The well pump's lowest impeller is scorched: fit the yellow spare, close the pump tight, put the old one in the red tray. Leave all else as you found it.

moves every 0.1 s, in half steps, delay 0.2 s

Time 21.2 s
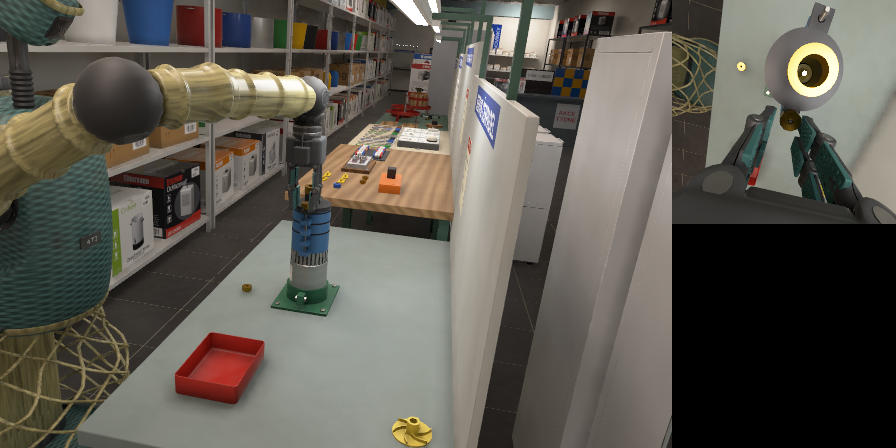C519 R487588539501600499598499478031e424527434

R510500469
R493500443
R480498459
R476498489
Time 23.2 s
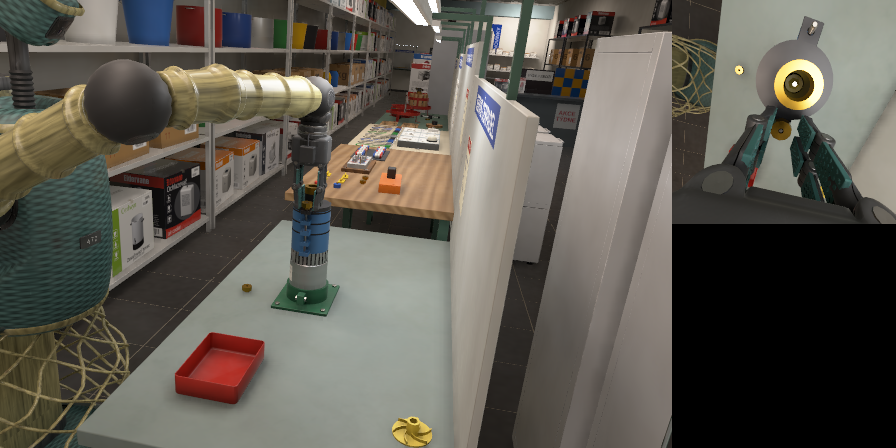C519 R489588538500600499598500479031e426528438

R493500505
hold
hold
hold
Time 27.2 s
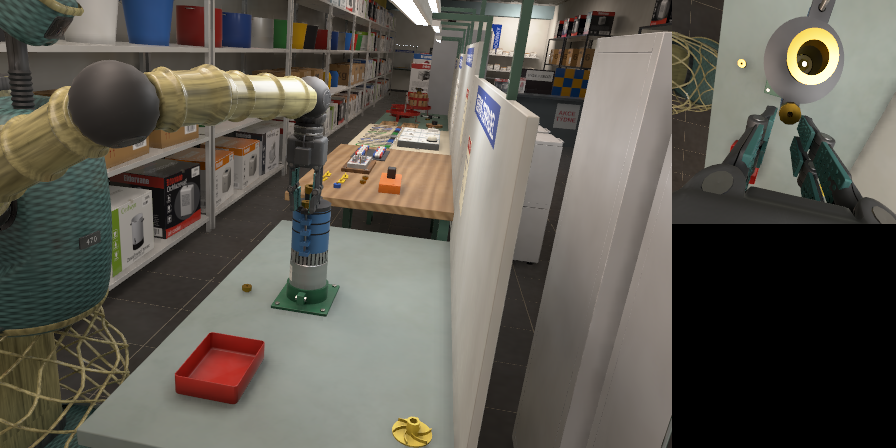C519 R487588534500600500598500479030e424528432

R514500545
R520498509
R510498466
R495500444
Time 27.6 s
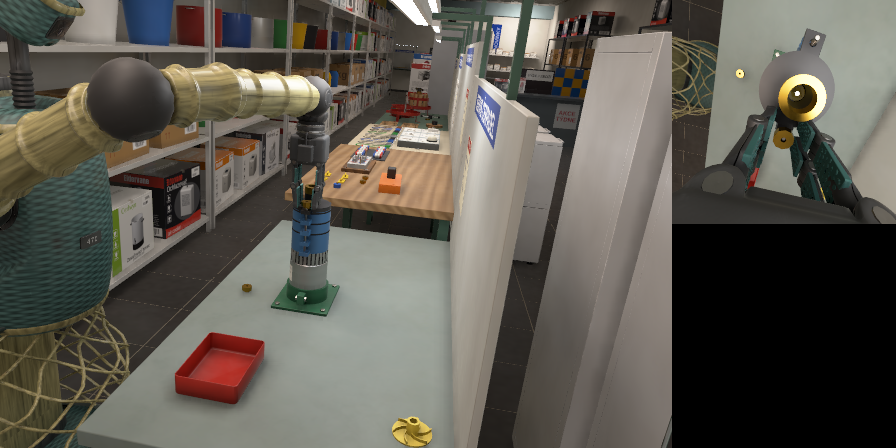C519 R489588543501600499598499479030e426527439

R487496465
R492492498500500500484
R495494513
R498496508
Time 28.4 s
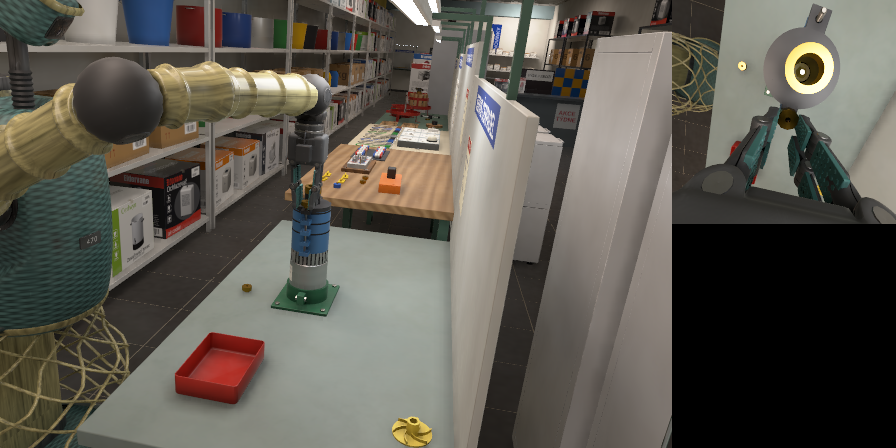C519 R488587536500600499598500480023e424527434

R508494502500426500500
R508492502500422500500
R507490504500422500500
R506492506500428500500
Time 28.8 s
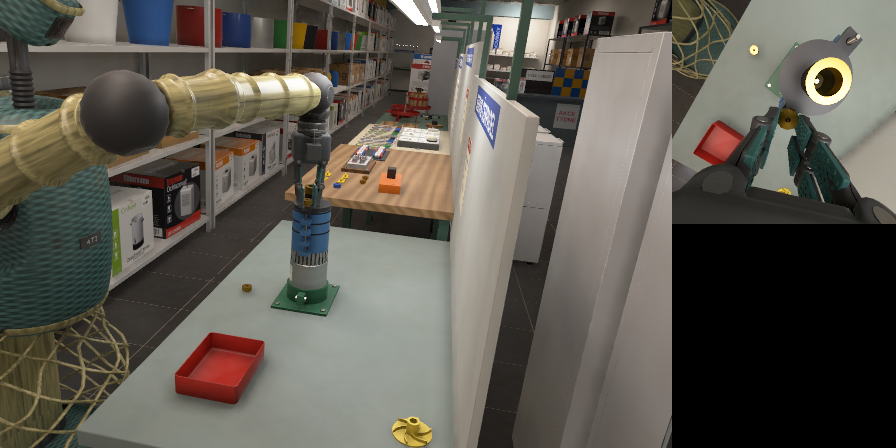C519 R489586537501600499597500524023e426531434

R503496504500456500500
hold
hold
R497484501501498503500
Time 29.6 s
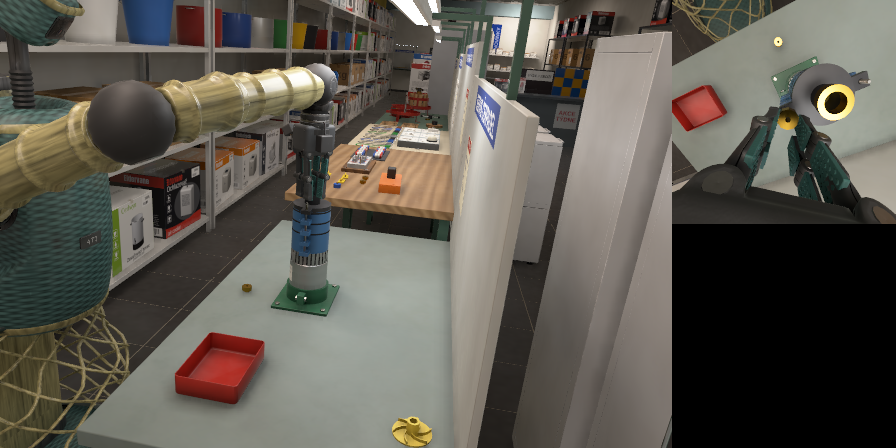C519 R490580537500600499579500561023e428534435

R447518436500534500500
R454562444500540500500
R466602458501544503500
R479626472501546503500
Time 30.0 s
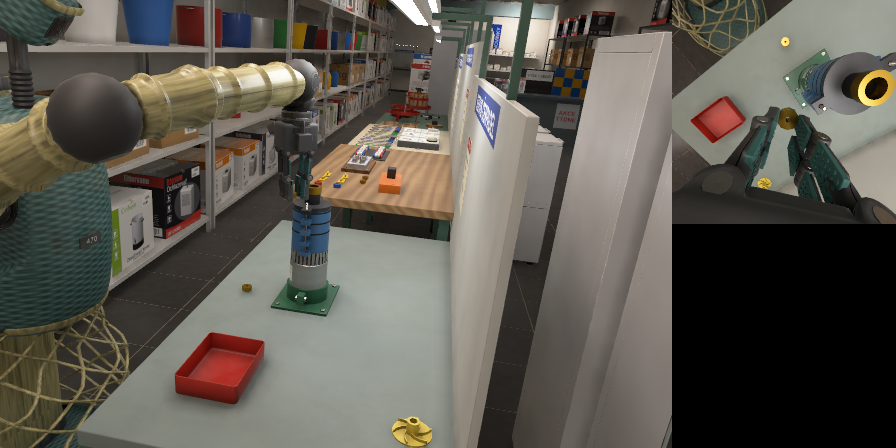C519 R480581525501600499590499543023e421532423

R484632480500544500500e502546471
R483632481500542500500e507550476
R485634482500542500500e509552480
R487634483500540500500
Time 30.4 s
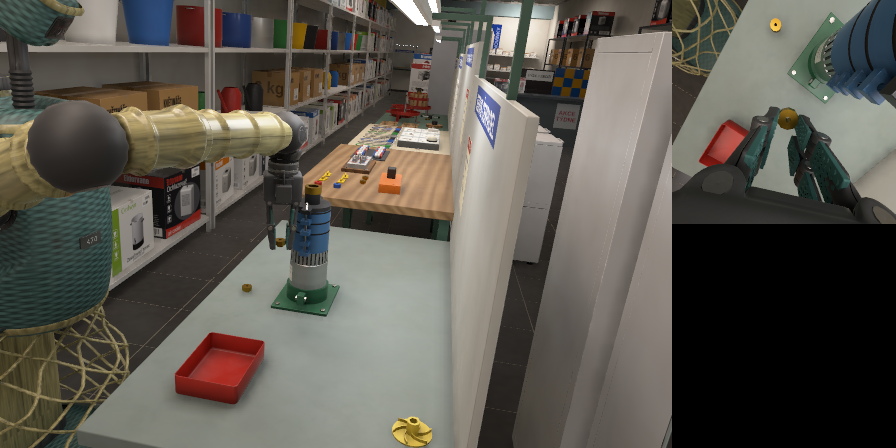C519 R475609519500600499599500510023e419540414

R487630486500536500500
R492614491500524500500
R497594496501510498500
R500564500
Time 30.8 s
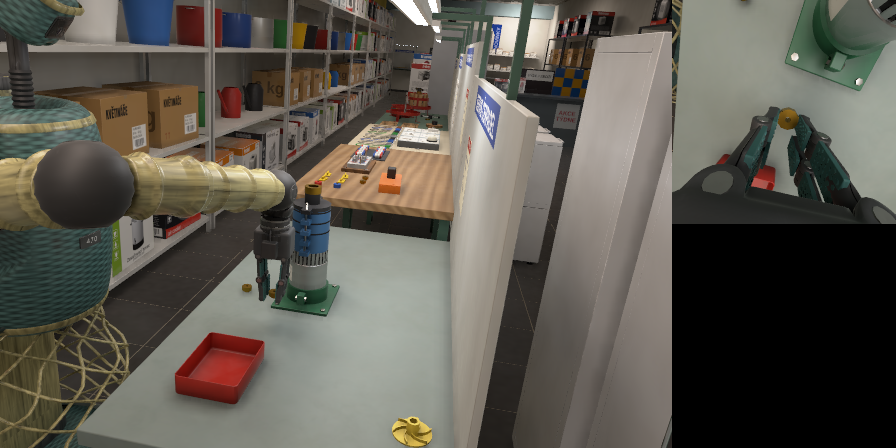C519 R473638515500600499598500482023e421551411

R500536500
R499514502500500500500
R499506502500500500522
R500502500
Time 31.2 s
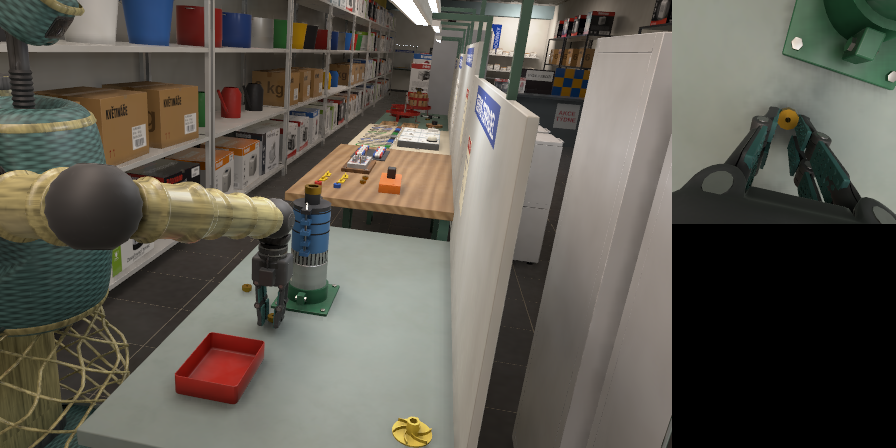C519 R473651515501600499598499479023e423558411

hold
hold
hold
hold
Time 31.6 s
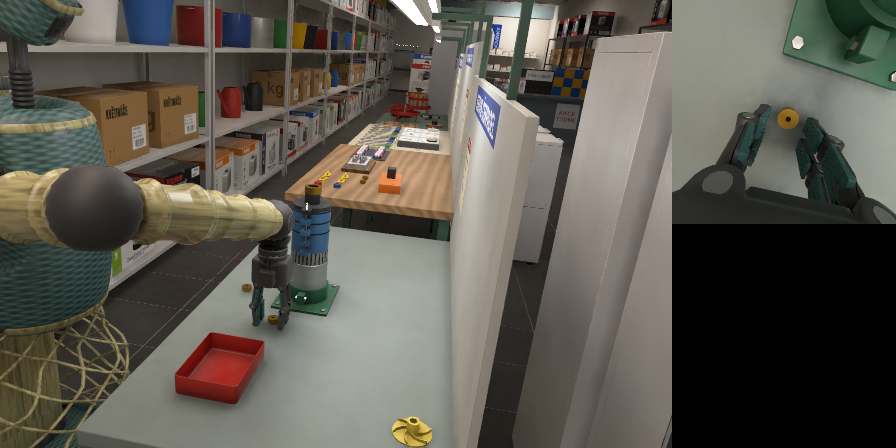C519 R473651515501600499598499479045e424558411

R500486500e497500496
R500470500
R499444502
R500418504
R502394508
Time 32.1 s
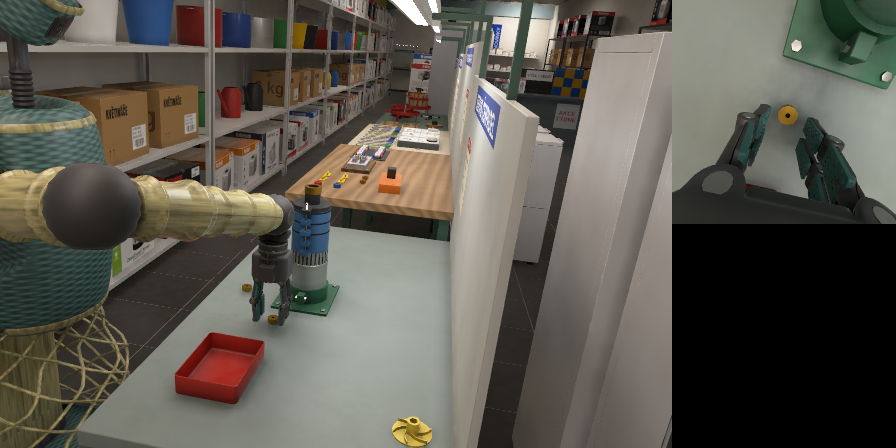C519 R473647515501600499598499479045e423558410

R507380513499500502520e484444507
R507376516e488446514
R509376517
R508376518500500500500
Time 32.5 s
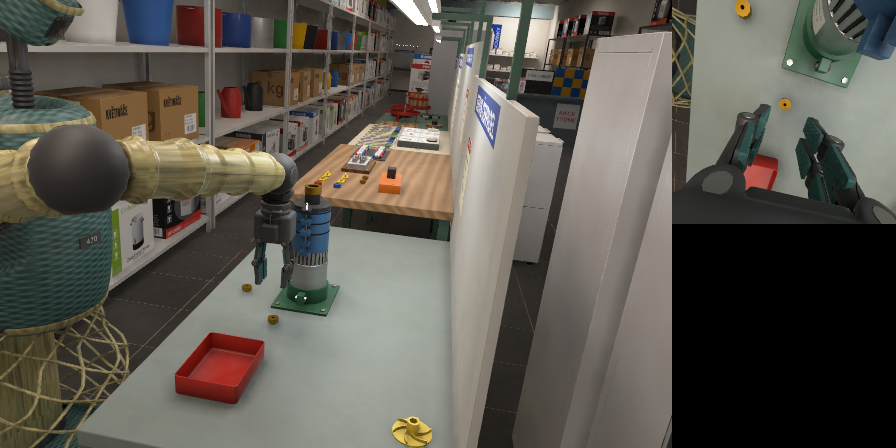C519 R473623517500600499598499479049e420546411

R510376519
R513378526
R518386538
R530406565e521462569
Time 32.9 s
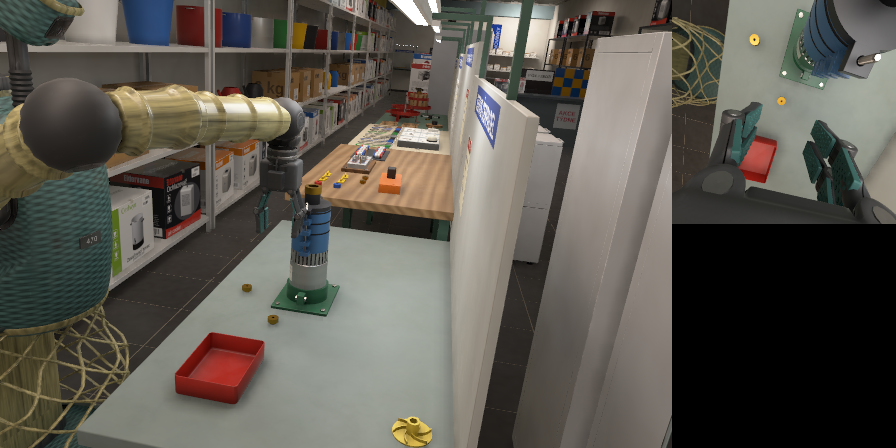C519 R475595521500600499598499479065e416533415

R542432588e538474591
R550460602e545484603
R549476604
R540492587
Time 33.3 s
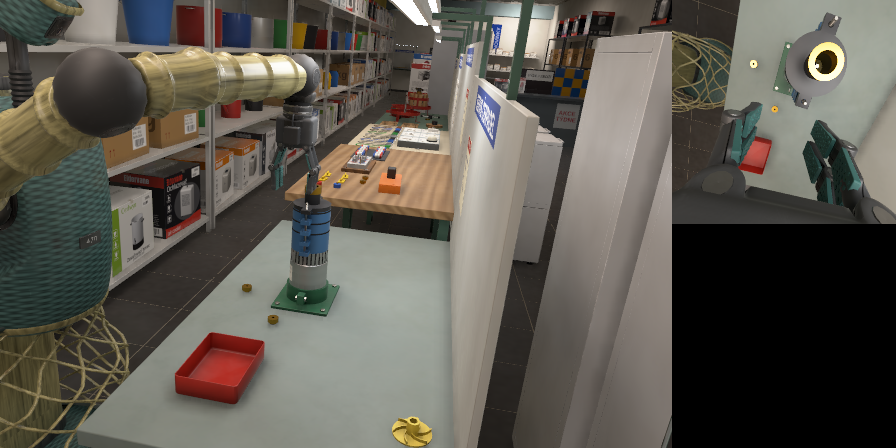C519 R482576536500600499598500479065e420524430

R531506563
R519534536
R510556515
R503552504
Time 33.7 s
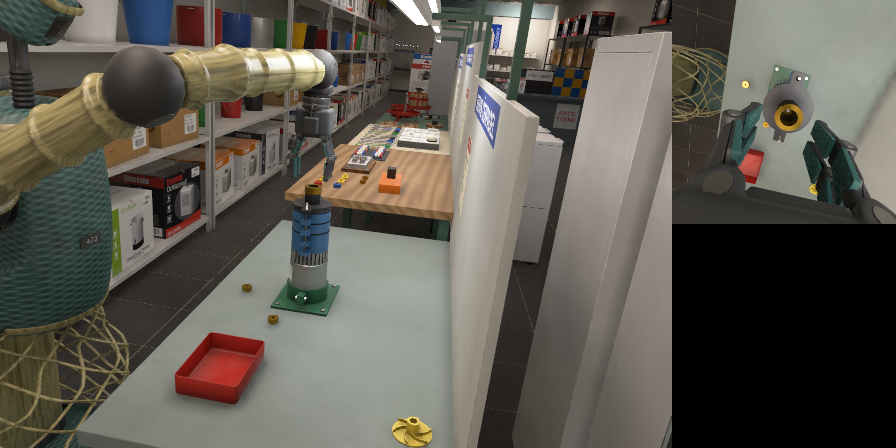C519 R490575553500600499598500479065e428523449

R500534500
R500516500
R500506500500500500460
R500502500
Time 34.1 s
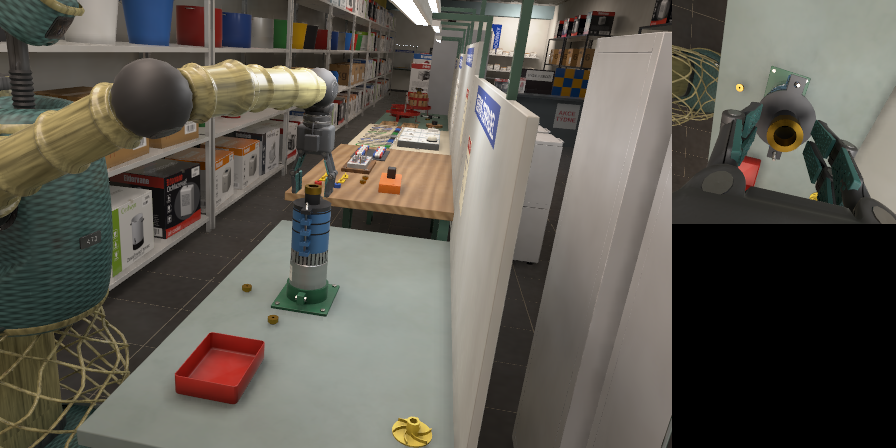C519 R491585554500600499598500479065e430527450

hold
hold
hold
hold
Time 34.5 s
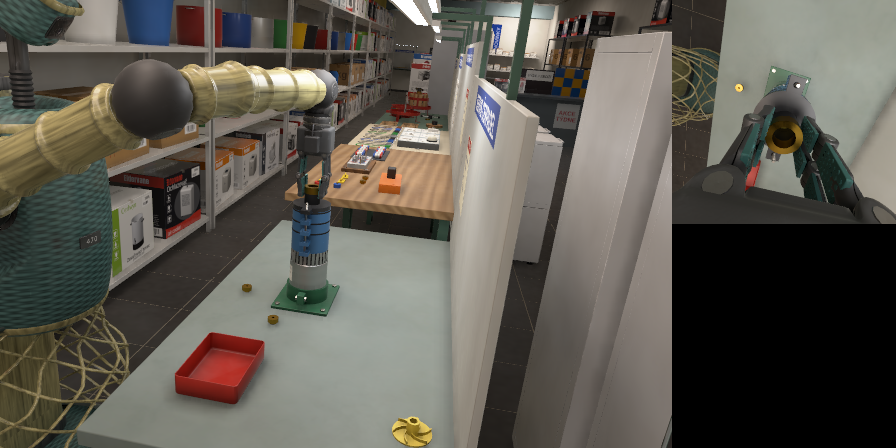C519 R491585554500600499598500479036e431528450

R500488500
R499470502
R496442503
R492420507
R478426522
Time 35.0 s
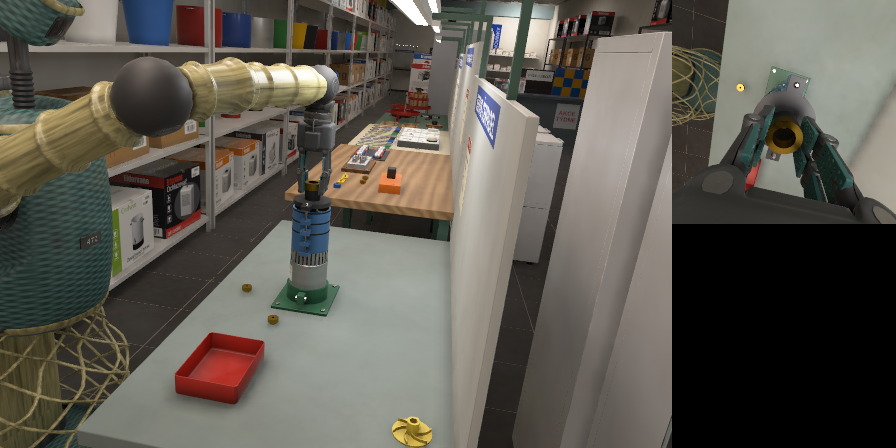C519 R491581554500600499598500479036e430527450

R462452543
R443488564
R429516577
R429548577
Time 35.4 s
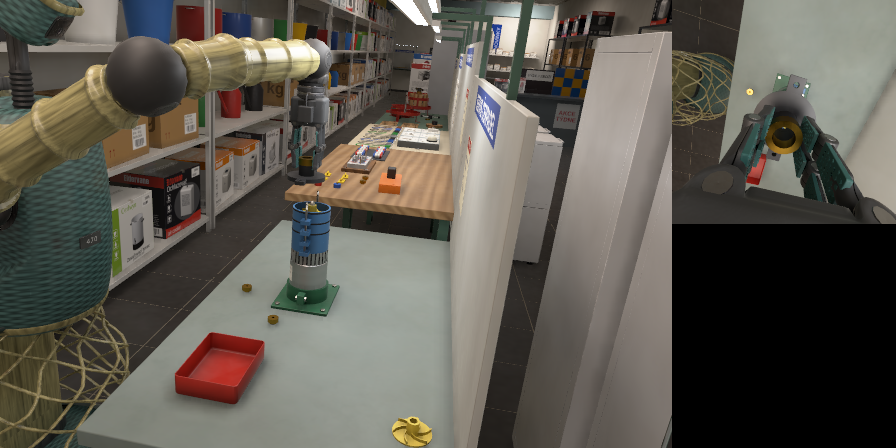C519 R485569561500600499598500479036e427520455

R436574569
R453598551
R467612534
R475620525
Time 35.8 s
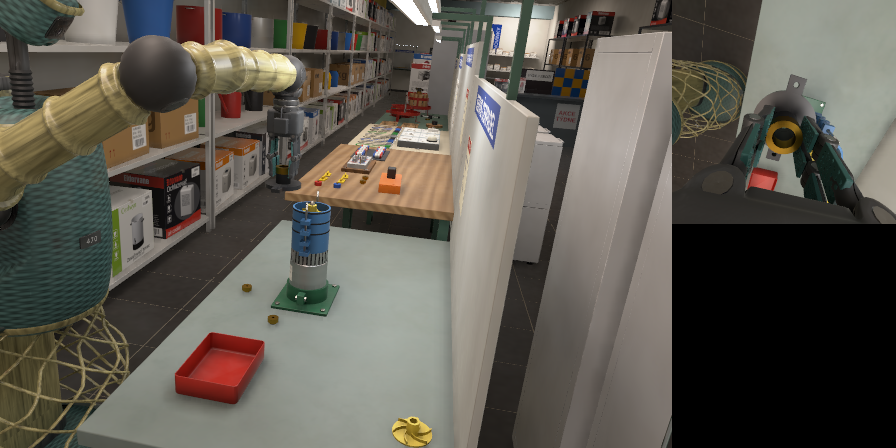C519 R470582577501600499598499479036e429519463

R477622524
R477622524
R478620522
R479620518
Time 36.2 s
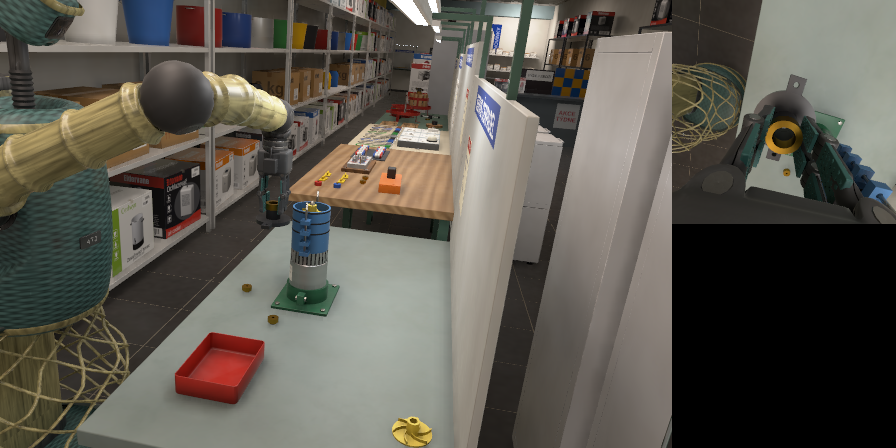C519 R465609583500600499598499479036e435528468

R482616515
R490602510
R496580503
R498552499
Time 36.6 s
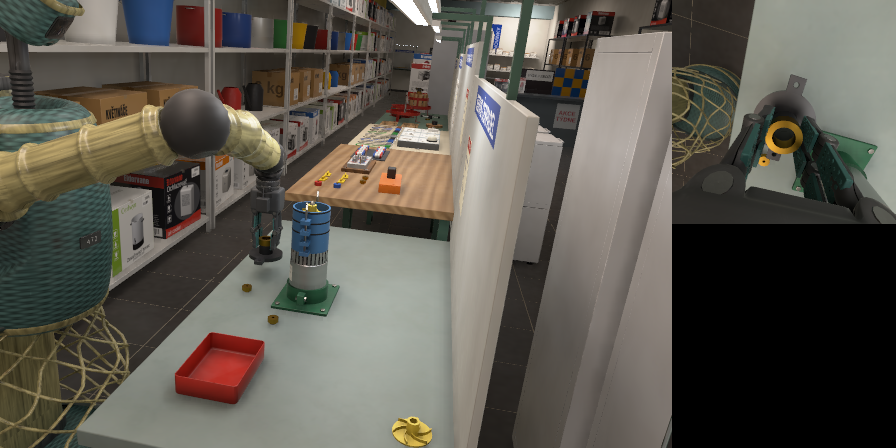C519 R461636587500600499598499479036e441539474

R499528497
R501512498
R500506500500500500529
hold
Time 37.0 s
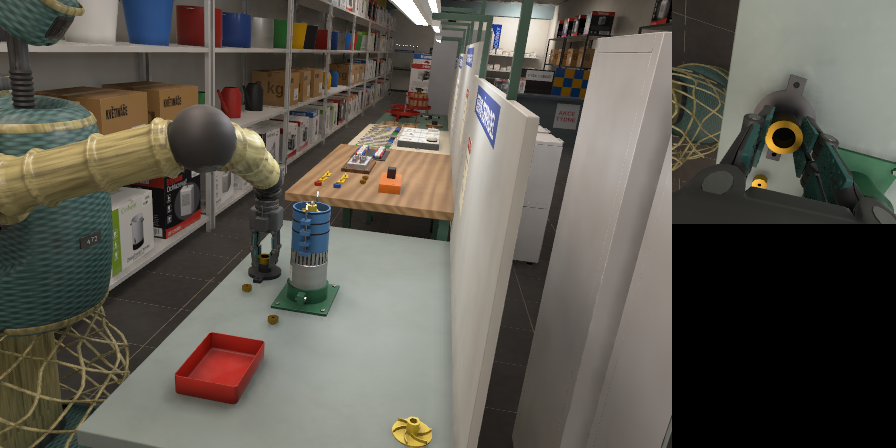C519 R461646587500600499598499479036e443546476

hold
hold
hold
hold
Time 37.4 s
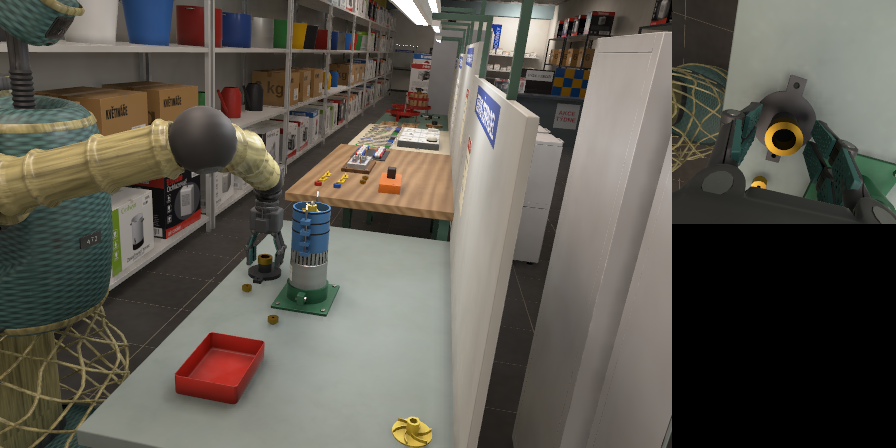C519 R461647587500600499598499479065e443546476

R500484500
R500464500
R500434500
R500408500
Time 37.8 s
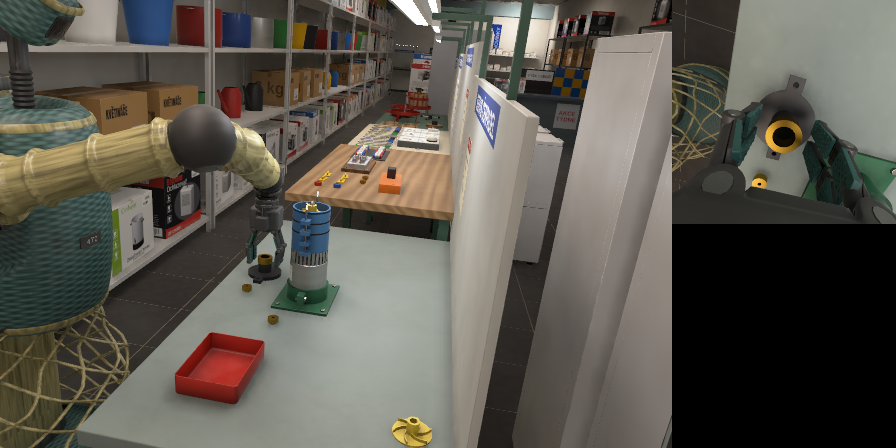C519 R461644587500600499598499479065e443546476

R505384496
R510372490500500500539
R521368480
R527370472
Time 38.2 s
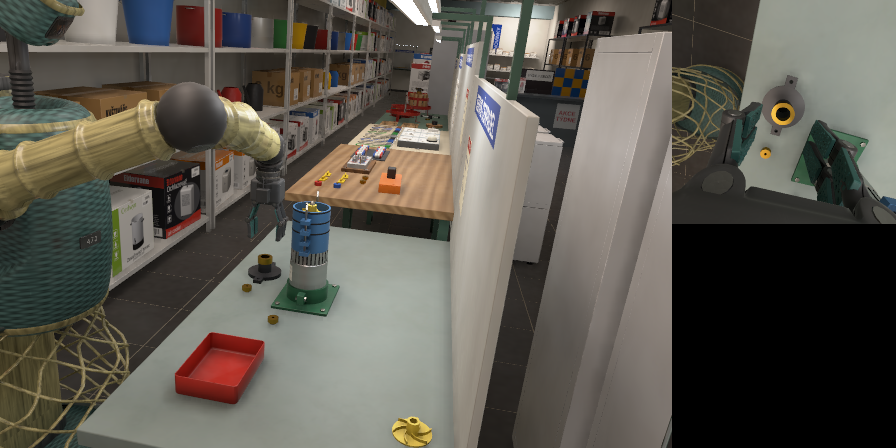C519 R462623586501600499598499479065e439537473

R532372468
R534376464
R546388450
R560408435
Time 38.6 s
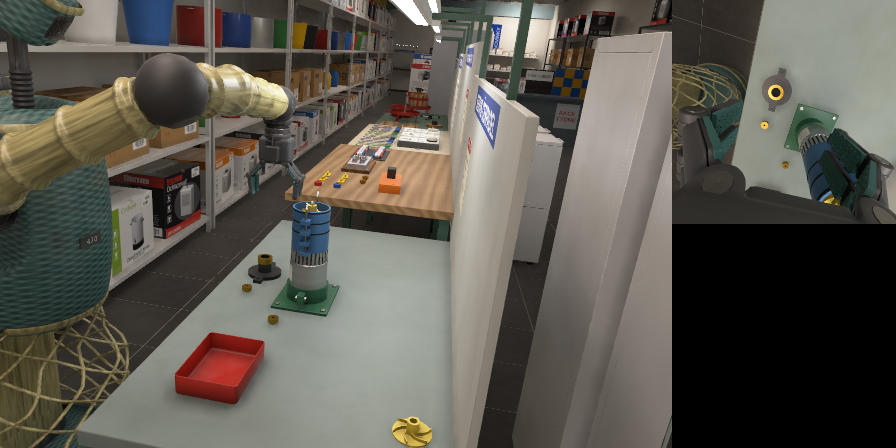C519 R467594580501600500598499479104e433526466

R577444417
R582480411
R573520424
R553548443
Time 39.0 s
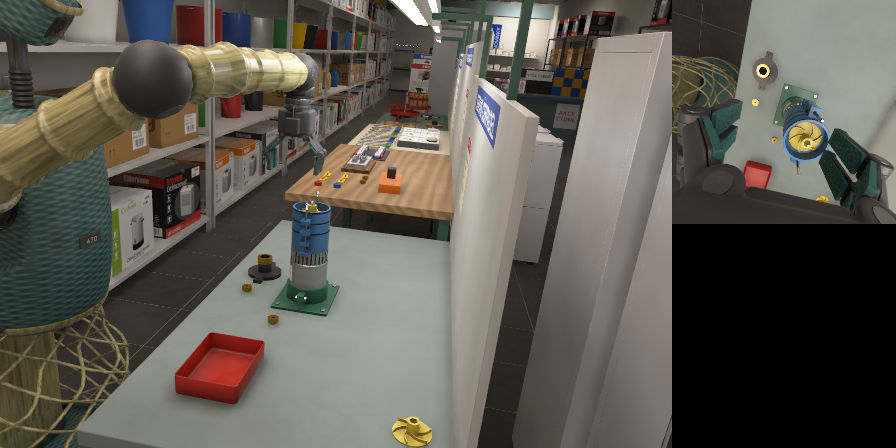C519 R481577565500600500598500479104e429521457

R528574470
R510586490
R501570498
R500542500
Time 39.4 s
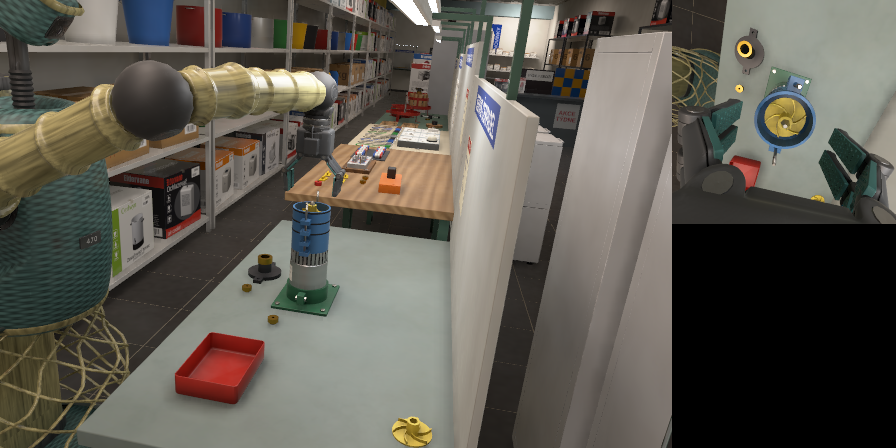C519 R491589554500600499598500479104e431528450

R497518501
R499508502500500500471
hold
R500500500
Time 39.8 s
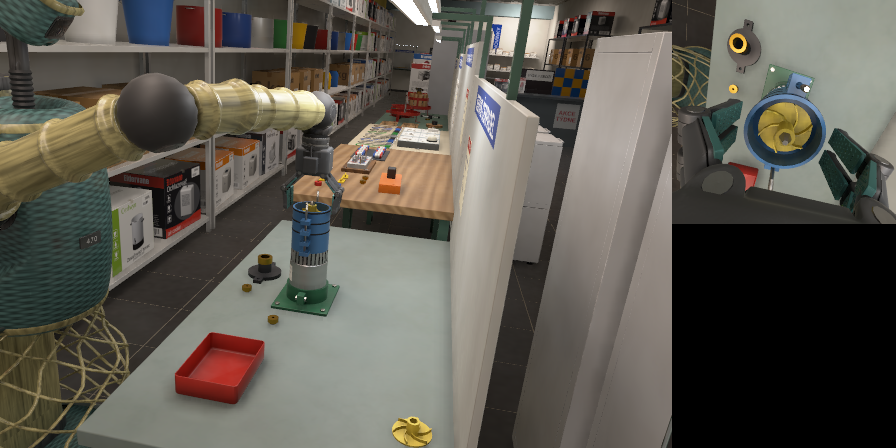C519 R491597554500600499598500479104e433532449

hold
hold
hold
hold
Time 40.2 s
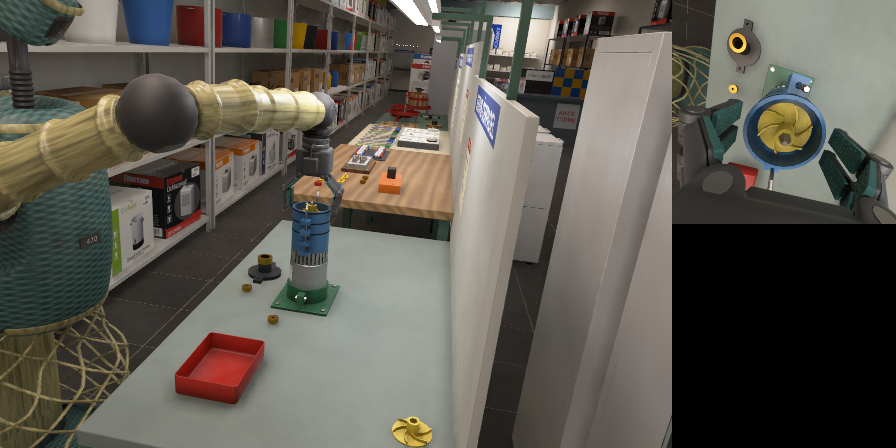C519 R491597554500600499598500479099e433533449

hold
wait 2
R500486500
R500468500
R499442502
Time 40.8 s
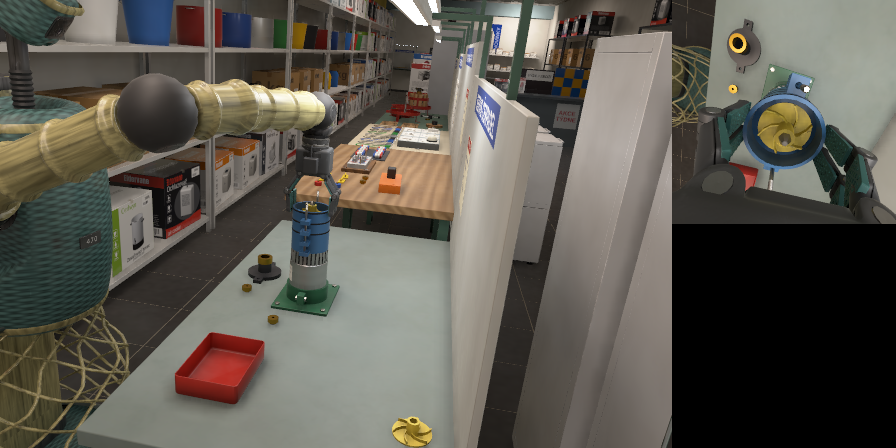C519 R491597554500600499598500479089e433532449

R500416500
R507412495
R520416488
R549462470
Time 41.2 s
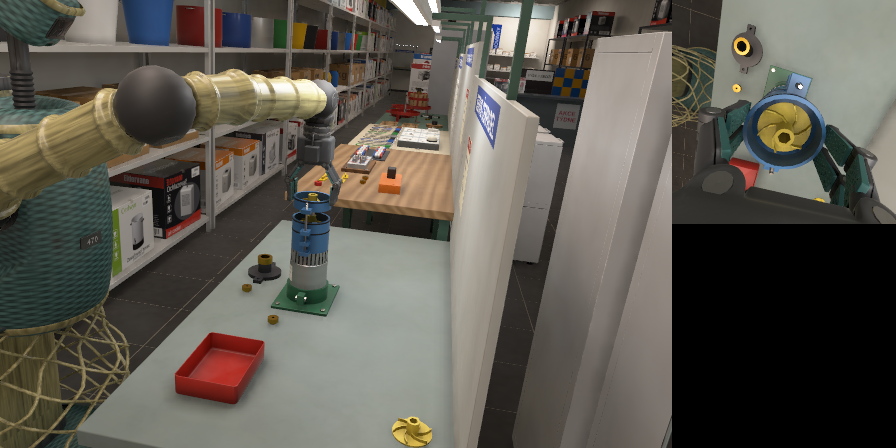C519 R491588554500600499598500479089e431529450

R574500454
R589518444
R591522444
R581546449
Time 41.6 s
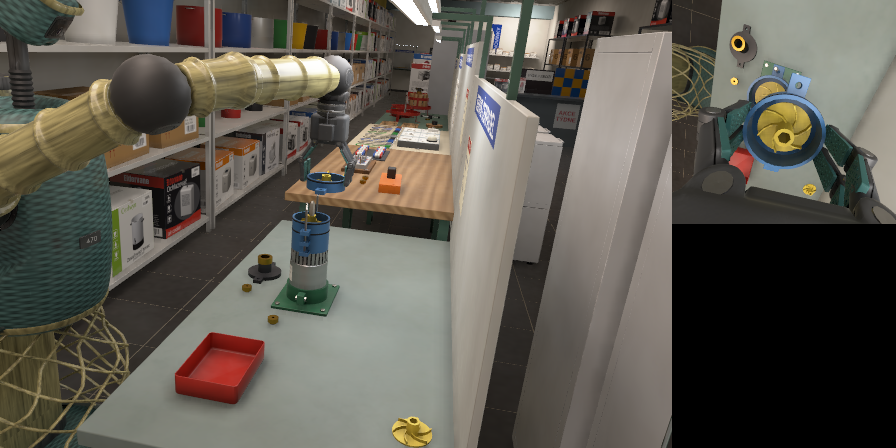C519 R501577548500600499598500479089e431527451

R570574457
R554598466
R536608477
R524612486
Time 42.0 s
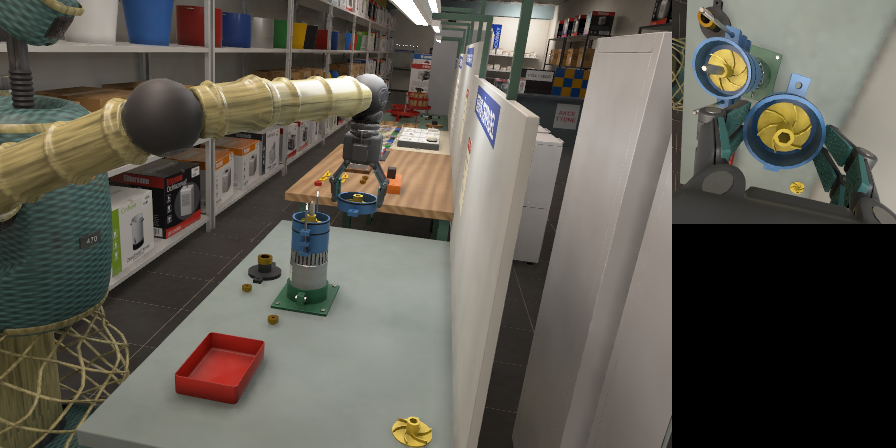C519 R519587537499600499598501479089e435536451

R518616489
R515616490
R513614489
R508612493
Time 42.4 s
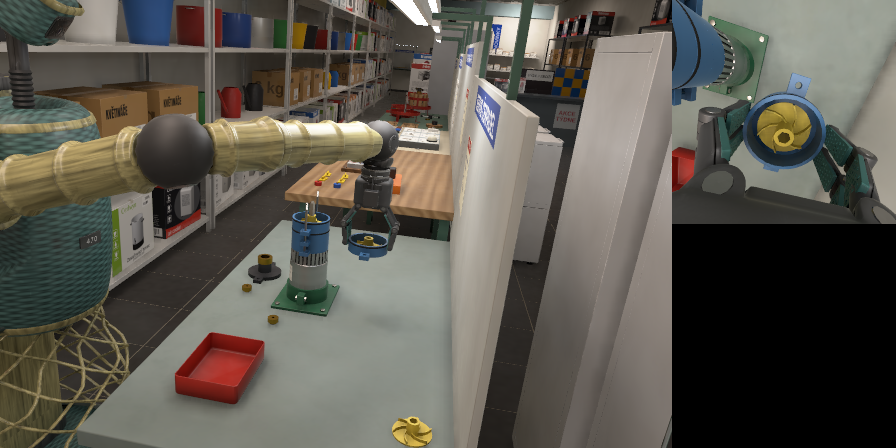C519 R526611532500600499598500479089e439548449

R506610497
R503600499
R501586498
R498558499
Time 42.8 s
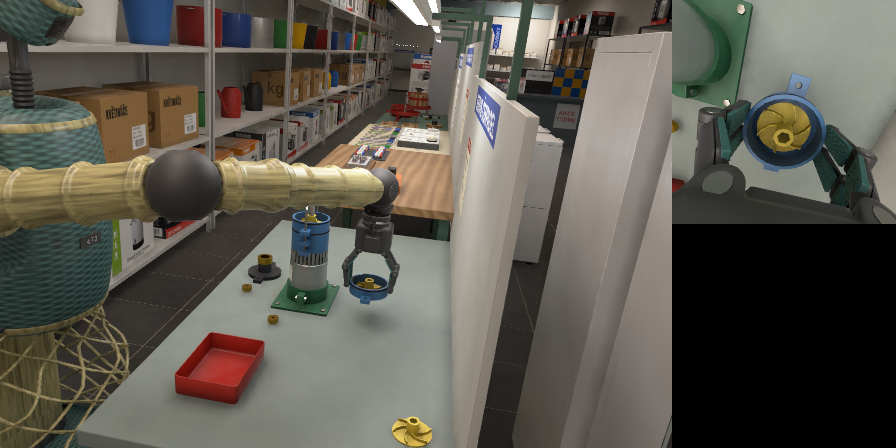C519 R528637531500600499598500479089e442561449

R498536499
R499514502
R499506502500500500515
hold
